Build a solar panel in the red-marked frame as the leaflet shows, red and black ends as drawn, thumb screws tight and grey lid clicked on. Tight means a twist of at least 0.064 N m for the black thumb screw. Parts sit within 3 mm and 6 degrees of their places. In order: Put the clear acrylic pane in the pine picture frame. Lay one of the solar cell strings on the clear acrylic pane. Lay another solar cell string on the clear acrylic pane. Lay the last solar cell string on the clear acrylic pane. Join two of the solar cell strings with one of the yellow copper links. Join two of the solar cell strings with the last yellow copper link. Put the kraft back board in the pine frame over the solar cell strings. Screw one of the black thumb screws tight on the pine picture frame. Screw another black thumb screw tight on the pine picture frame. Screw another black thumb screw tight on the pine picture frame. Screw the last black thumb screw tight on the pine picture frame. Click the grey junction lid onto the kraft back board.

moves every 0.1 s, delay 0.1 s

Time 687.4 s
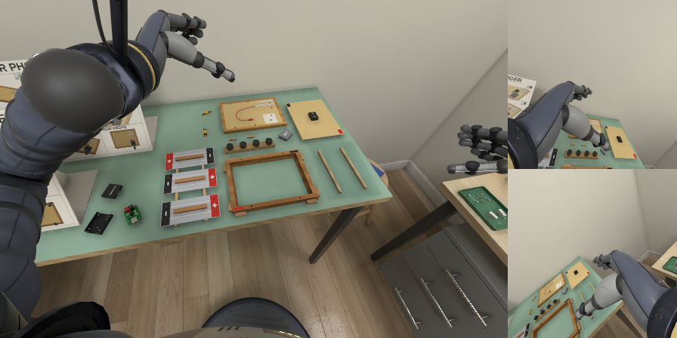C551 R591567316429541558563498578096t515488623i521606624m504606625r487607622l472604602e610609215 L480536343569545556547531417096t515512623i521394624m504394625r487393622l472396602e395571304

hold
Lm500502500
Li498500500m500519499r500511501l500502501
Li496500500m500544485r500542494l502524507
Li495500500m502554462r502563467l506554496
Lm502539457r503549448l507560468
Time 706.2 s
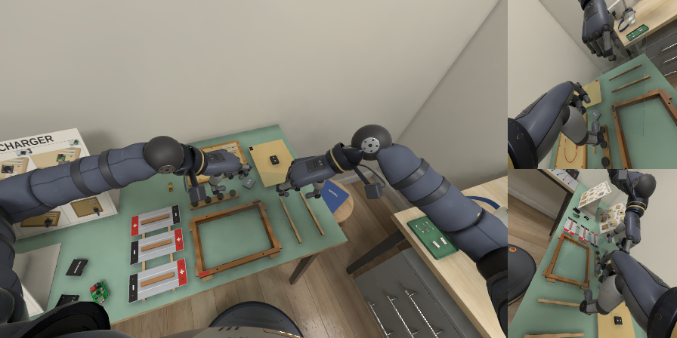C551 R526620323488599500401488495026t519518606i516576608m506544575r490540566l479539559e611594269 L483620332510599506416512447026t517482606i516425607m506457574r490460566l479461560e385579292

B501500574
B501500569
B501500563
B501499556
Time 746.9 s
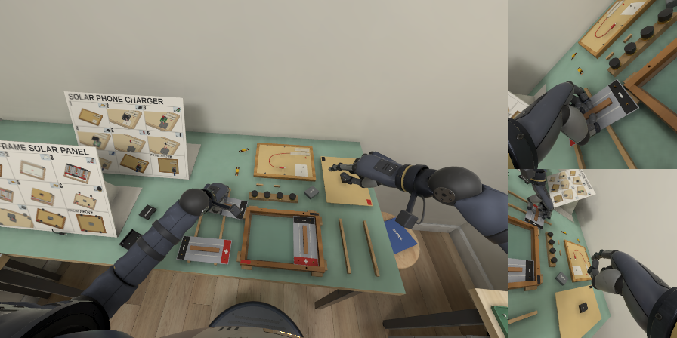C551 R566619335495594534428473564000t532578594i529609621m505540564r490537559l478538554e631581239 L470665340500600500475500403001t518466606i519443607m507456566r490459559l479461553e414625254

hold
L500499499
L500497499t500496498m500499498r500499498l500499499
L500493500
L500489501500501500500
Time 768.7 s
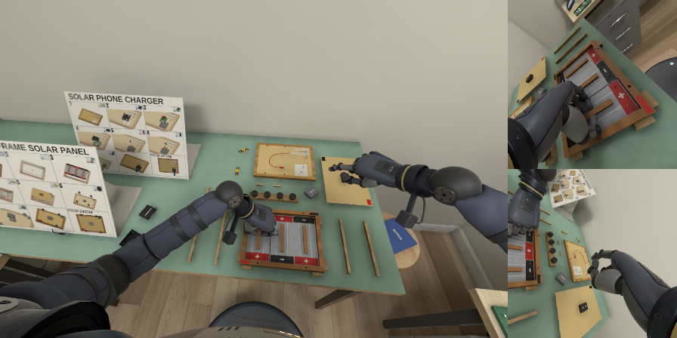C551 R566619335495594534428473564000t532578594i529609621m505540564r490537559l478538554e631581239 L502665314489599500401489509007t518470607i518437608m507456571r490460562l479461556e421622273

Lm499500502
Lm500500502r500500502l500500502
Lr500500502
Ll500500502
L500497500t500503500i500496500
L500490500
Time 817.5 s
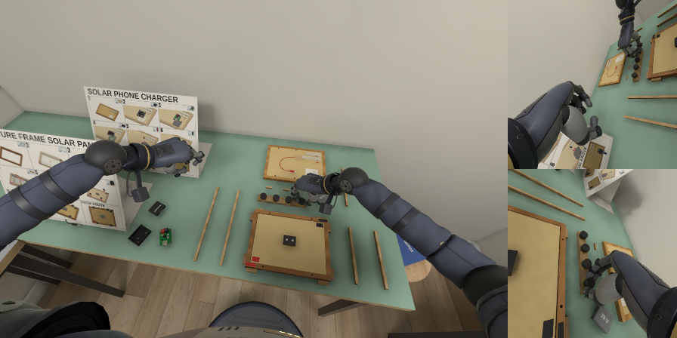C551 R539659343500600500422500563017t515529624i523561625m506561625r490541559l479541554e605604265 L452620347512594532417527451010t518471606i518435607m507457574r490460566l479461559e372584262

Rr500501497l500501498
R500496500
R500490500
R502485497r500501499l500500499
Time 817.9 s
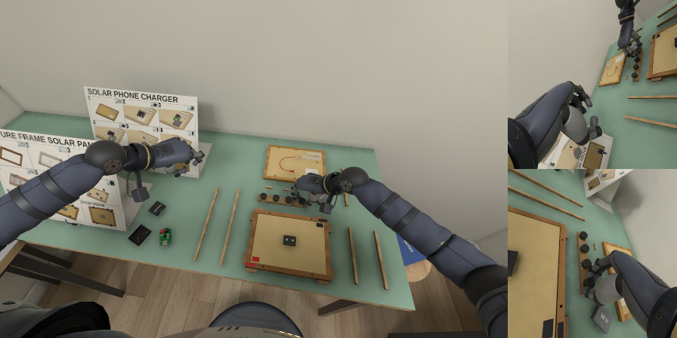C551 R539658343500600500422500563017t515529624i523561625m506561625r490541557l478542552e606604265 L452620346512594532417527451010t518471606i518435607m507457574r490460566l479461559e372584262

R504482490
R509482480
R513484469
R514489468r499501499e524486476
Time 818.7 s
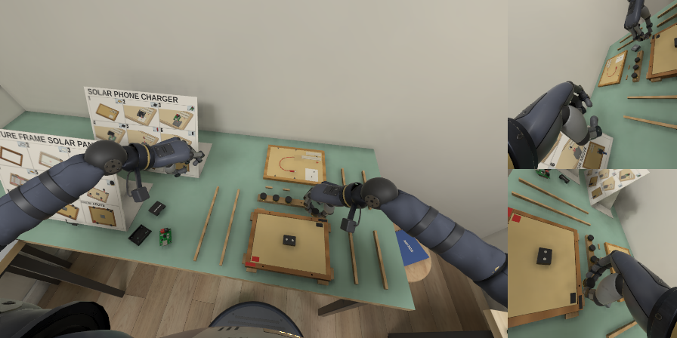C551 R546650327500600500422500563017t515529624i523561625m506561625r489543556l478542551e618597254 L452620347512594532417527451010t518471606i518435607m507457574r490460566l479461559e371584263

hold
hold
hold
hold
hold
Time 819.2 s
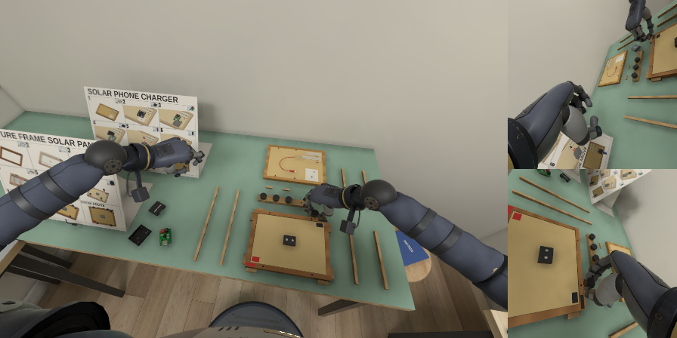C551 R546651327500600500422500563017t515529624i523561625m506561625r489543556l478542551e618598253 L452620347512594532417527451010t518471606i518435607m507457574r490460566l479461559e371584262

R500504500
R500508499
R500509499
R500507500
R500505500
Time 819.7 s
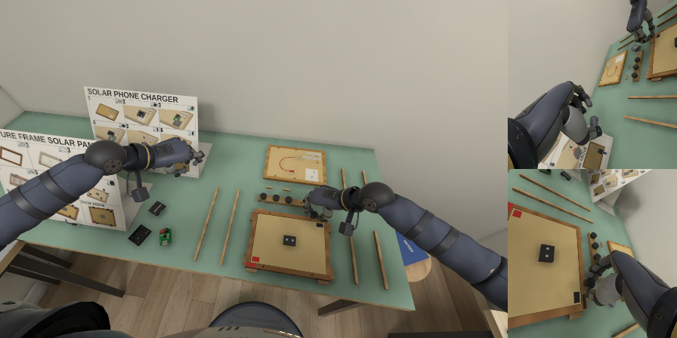C551 R546654327500600500422500563017t515529624i523561625m506561625r489543556l478542551e617599253 L452620347512594532417527451010t518471606i518435607m507457574r490460566l479461559e371584262

R499504500
R499503500
R500503500
R500503500
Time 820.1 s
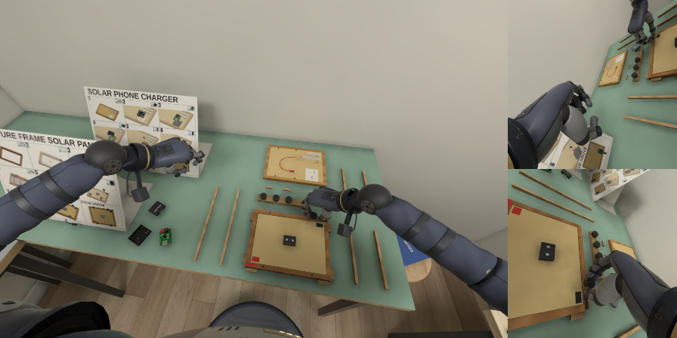C551 R546656327500600500422500563017t515529624i523561625m506561625r489543556l478542551e617599253 L452620346512594532417527451010t518471606i518435607m507457574r490460566l479461559e372584262

R500503499
R500503499
R501503500t502510498i500495499m500494497
hold
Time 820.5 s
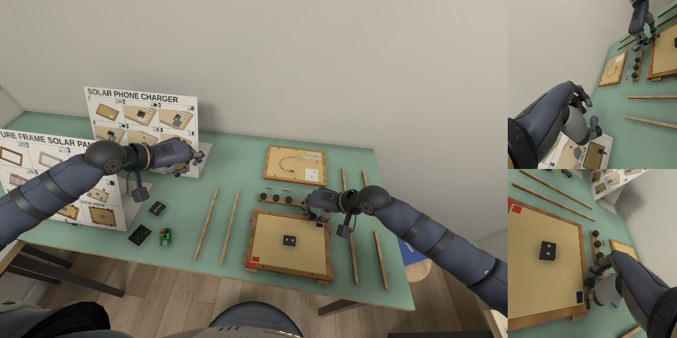C551 R546657327500600500422500563017t515529624i523561625m506561625r489543556l478542551e616599253 L452620347512594532417527451010t518471606i518435607m507457574r490460566l479461559e372584262

hold
hold
R500501500
R500502500t500510497
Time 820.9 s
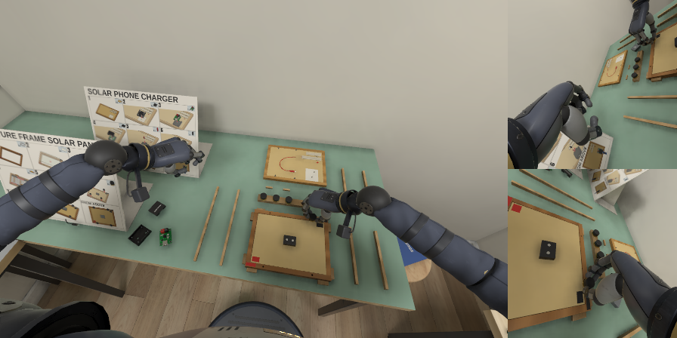C551 R546658327500600500422500563017t516529624i524561625m506561625r489543556l478542551e616600253 L452620347512594532417527451010t518471606i518435607m507457574r490460566l479461559e372584262

hold
hold
R499501502t500508498i499496498m500496498
R498502503t500503500i500499500m500499500
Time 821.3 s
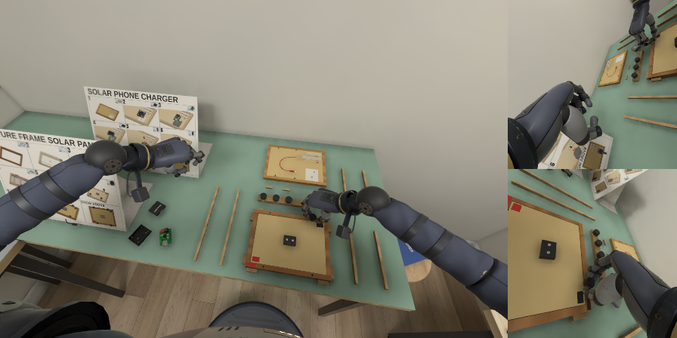C551 R546658327500600500422500563017t516528624i524560625m506561624r489543556l478542551e616600253 L452620347512594532417527451010t518471606i518435607m507457574r490460566l479461559e372584262

R497501504t500499500i500501500m500501500
R496501504t500499500i500503501m500503501
R494501502t500499499i500504500m500504500
R492501499
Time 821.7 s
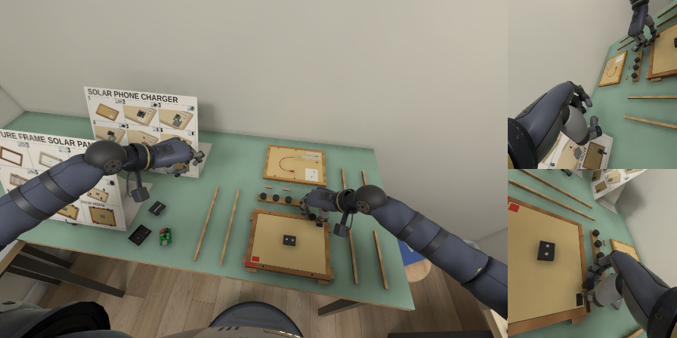C551 R545658328500600500422500563024t517523625i524562625m506562625r489543556l478542551e615601254 L452620347512594532417527451010t518471606i518435607m507457574r490460566l479461559e371584263

R490500498
R489500500t501505499i500501500
R490499504t501507499
R492499508t500508499
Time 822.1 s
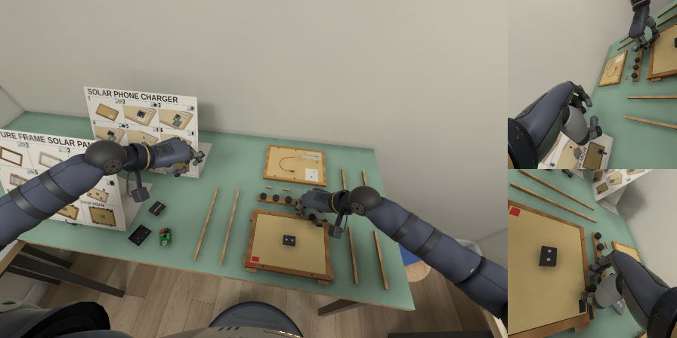C551 R541659328500600500422500563030t517520625i524564625m506564625r489543556l478542551e613602255 L452620347512594532417527451010t518471606i518435607m507457574r490460566l479461559e371584263

R495499511t498510499
R499499512t496510499
R503499512t494509499
R507499511t490508499
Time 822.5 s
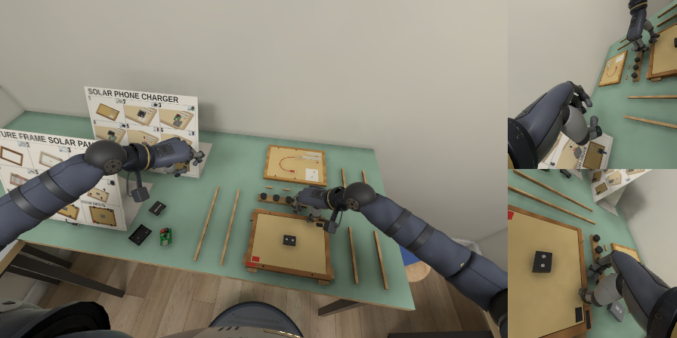C551 R539659330500600499422500563025t524525624i524565625m506564625r489543556l478542551e611603257 L452620347512594532417527451010t518471606i518435607m507457574r490460566l479461559e372584263

R511499510t488504499
R512501505t489498500
R512501499t493493501
R510501495t496490501
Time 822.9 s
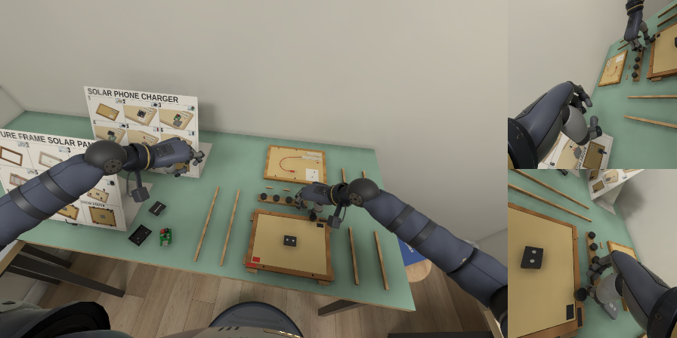C551 R543658333500600500422500563015t511535622i524565625m506564625r489543556l478542551e612602257 L452620346512594532417527451010t518471606i518435607m507457574r490460566l479461559e372584262

R507501492t500489502
R504501491t503490502
R500500491t505493502
R498500491t506497501
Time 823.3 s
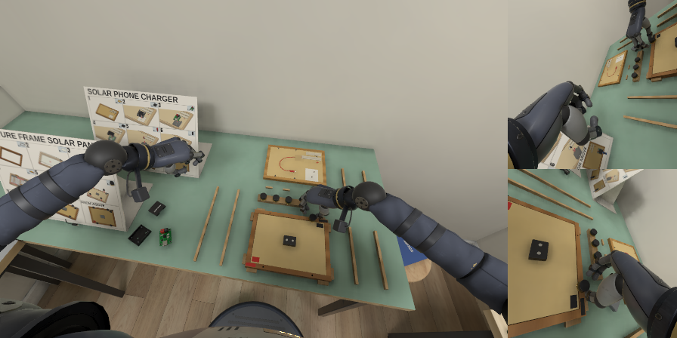C551 R545658330500600500422500563026t510524624i524565625m506564625r489543556l478542551e614601255 L452620347512594532417527451010t518471606i518435607m507457574r490460566l479461559e371584262

R495500492t506499500
R492499494t506501500
R490499498t504503500
R490500501t503505499
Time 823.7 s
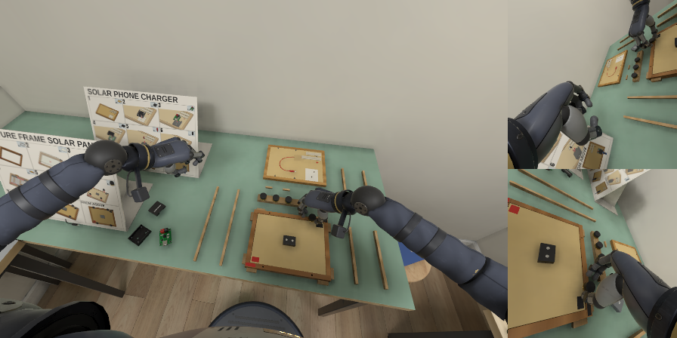C551 R543658327500600500422500563030t516520625i524565625m506564625r489543556l478542551e614601254 L452620347512594532417527451010t518471606i518435607m507457574r490460566l479461559e371584263

R492500505t502506499
R494500508t500507499
R496499510t499507499
R500499511t496508499
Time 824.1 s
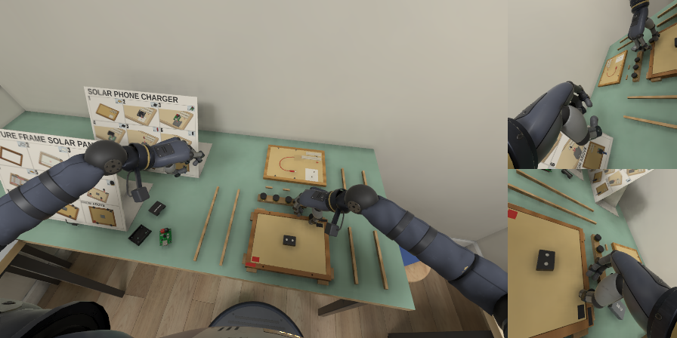C551 R539659329500600500422500563028t522522625i524565625m506564625r489543556l478542551e611603257 L452620347512594532417527451010t518471606i518435607m507457574r490460566l479461559e372584263

R503499511t494508499
R507499511t491506499
R511499510t489504499
R513500506t489498500
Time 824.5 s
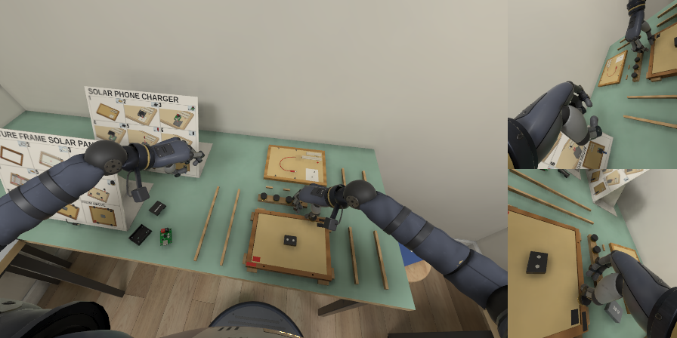C551 R540658332499600500422500563016t521533623i524565625m506564625r489543556l478542551e611603258 L452620347512594532417527451010t518471606i518435607m507457574r490460566l479461559e372584263

R513502500t492493501
R511502495t495490502
R508501492t498489502
R505501490t502490502
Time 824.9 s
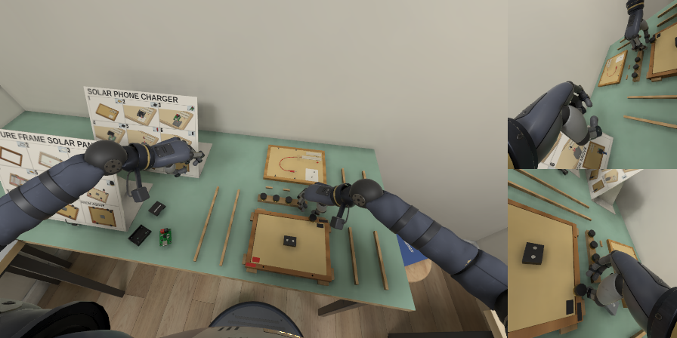C551 R544658332500600500422500563021t510529623i524565625m506564625r489543556l478542551e613601256 L452620346512594532417527451010t518471606i518435607m507457574r490460566l479461559e371584262

R501501490t504492502
R498500491t506495501
R495500492t507498501
R493500494t506501500
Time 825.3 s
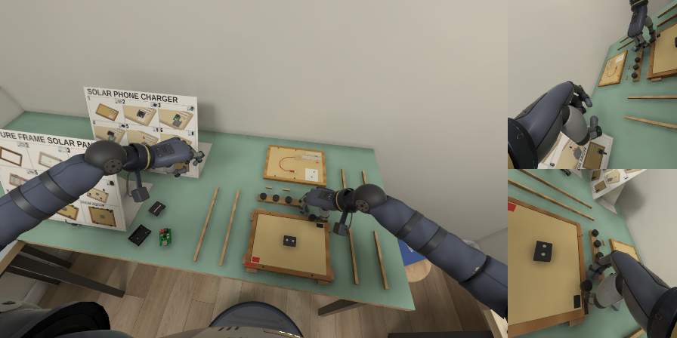C551 R544658328500600500422500563030t513520625i524565625m506564625r489543556l478542551e614601254 L452620346512594532417527451010t518471606i518435607m507457574r490460566l479461559e371584262

R491500498t505503500
R491500502t503505499
R492499505t502506499
R494499507t500506499
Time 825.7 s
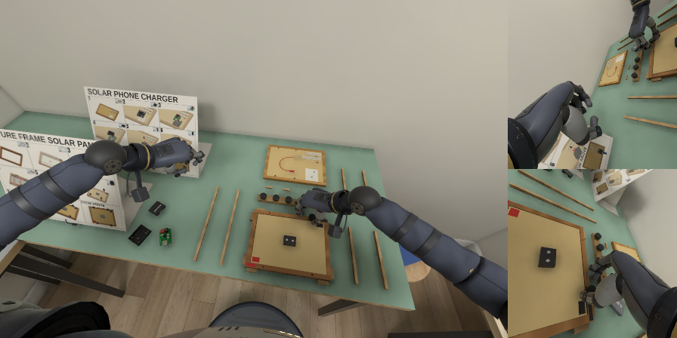C551 R541659328500600500422500563030t519519625i524565625m506564625r489543556l478542551e613602254 L452620347512594532417527451010t518471606i518435607m507457574r490460566l479461559e371584262

R496499509t498508499
R499499511t496509499
R503499512t494508499
R507500511t491506499
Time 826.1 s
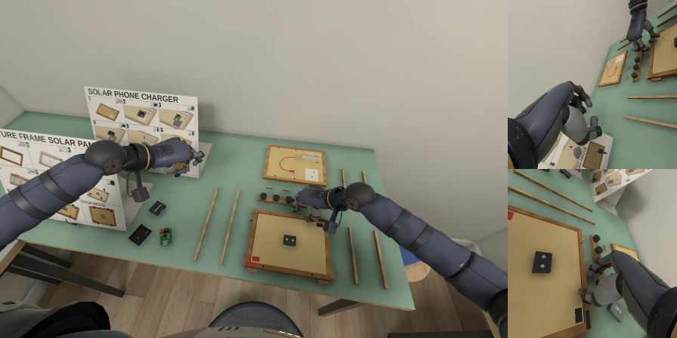C551 R539659330500600499422500563024t524526624i524565625m506564625r489543556l478542551e611603257 L452620347512594532417527451010t518471606i518435607m507457574r490460566l479461559e372584263

R512500509t489502499
R513501504t490496500
R513501499t493492501
R511501495t497489502
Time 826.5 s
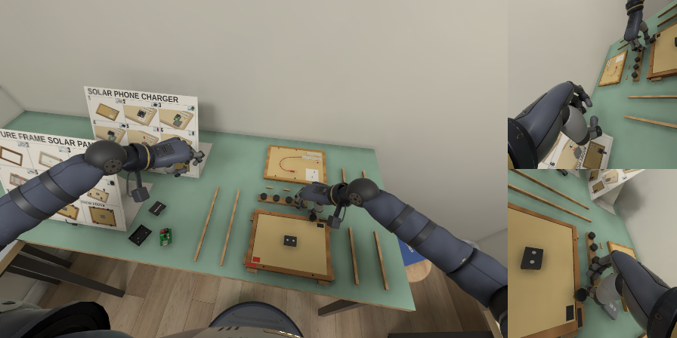C551 R542658333500600500422500563015t513535622i524565625m506564625r489543556l478542551e611602258 L452620346512594532417527451010t518471606i518435607m507457574r490460566l479461559e372584262

R508502492t500488503
R505501491t503490502
R501500490t505493502
R498500491t505498501i500501500m500501500r500500501
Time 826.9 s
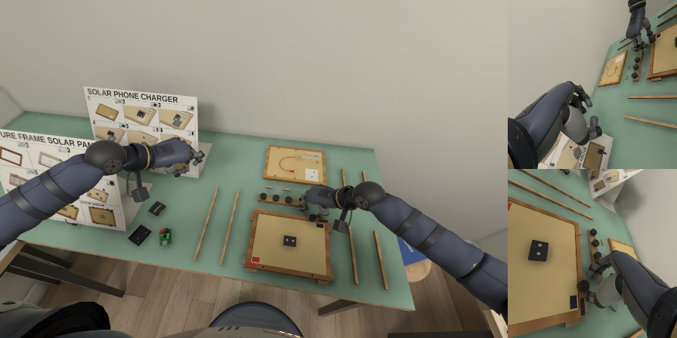C551 R545658330500600500422500563027t511522624i524565625m506564625r489543556l478542551e614601255 L452620346512594532417527451010t518471606i518435607m507457574r490460566l479461559e371584262

R495500493t505501500
R492500495t504503500
R491500498t504504499
R491500501t503505499
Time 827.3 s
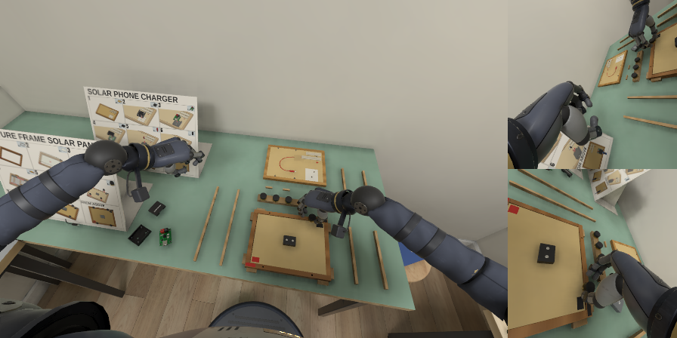C551 R543659327500600500422500563031t516520625i524566625m506565625r490543556l478542551e614601254 L452620347512594532417527451010t518471606i518435607m507457574r490460566l479461559e371584262

R491499504t502507499
R492499507t500508499
R496499510t499509499
R500499512t497509499
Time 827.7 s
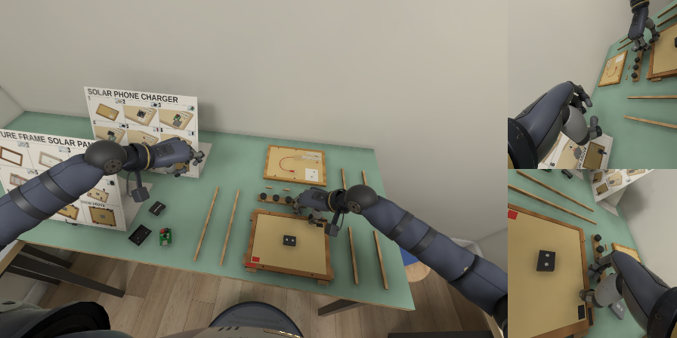C551 R539659329500600500422500563027t522523625i524566625m506565625r490543556l478542551e611603256 L452620347512594532417527451010t518471606i518435607m507457574r490460566l479461559e372584263

R504499512t494507499
R508500511t491504499
R511500508t491499500
R513501505t490495501
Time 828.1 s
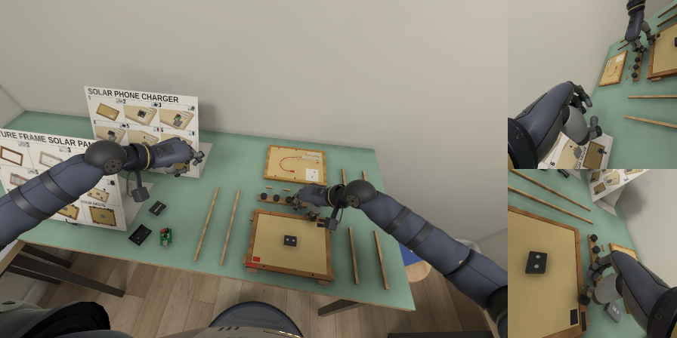C551 R540658332500600500422500563016t520535622i524566625m506565625r490543556l478542551e611603258 L452620347512594532417527451010t518471606i518435607m507457574r490460566l479461559e372584262

R513502500t493491501
R511502496t496489502
R508501492t499488502
R505501490t502490502
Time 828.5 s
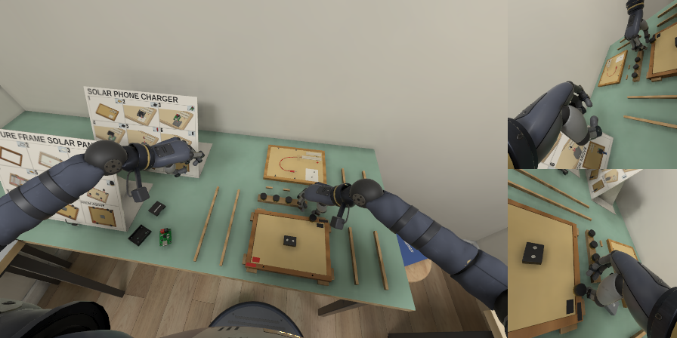C551 R544658332500600500422500563022t510529623i524566625m506565625r490543556l478542551e612602257 L452620346512594532417527451010t518471606i518435607m507457574r490460566l479461559e371584262

R501500490t504493501
R499500491t505496501
R501500493t505499501
R504500495t505501500
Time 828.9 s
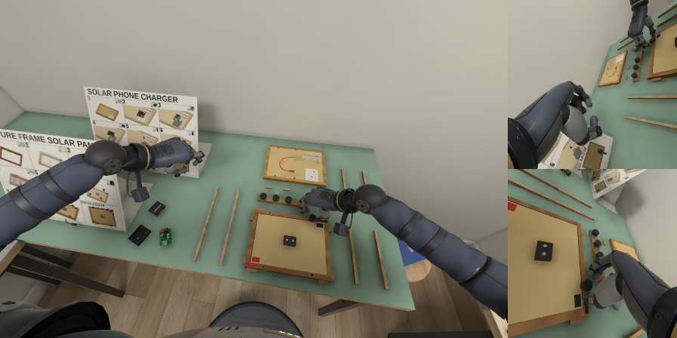C551 R545659328500600500422500563031t514520625i524566625m506565625r490543556l478542551e614601254 L452620347512594532417527451010t518471606i518435607m507457574r490460566l479461559e371584262

R504500497t501506499i500501500m500501500r500499502l500499503
Rr501497504
Rt498505500m500501501r500498506l501498506
Rr500500504
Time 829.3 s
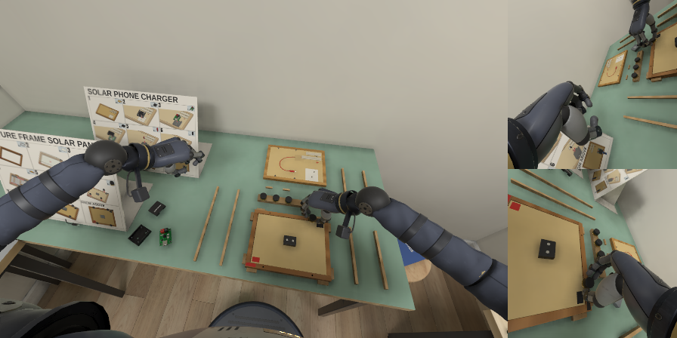C551 R546659327500600500422500563026t516526624i524566625m506566625r490540561l478540555e616600252 L452620347512594532417527451010t518471606i518435607m507457574r490460566l479461559e371584262

Rt499503500i499496500m500497500r500500505l501499505
Rt500505500i499495500m500495500
Rt500501500i500495500m500495500
Ri500495500m500495500r500500501
